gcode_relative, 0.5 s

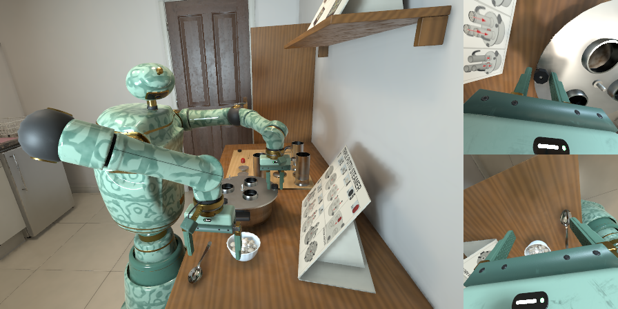R 364 -421 961, 0 0 -100, -99 10 0, 110. L 542 -37 944, 0 -1 -100, -100 3 0, 36. Base. Camera 474 -916 1388, -10 94 -33, 99 8 -6

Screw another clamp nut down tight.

T2 G91 G1 X0.3 Y0.9 Z-0.5 A0.0 B0.0 C0.3 S0.1
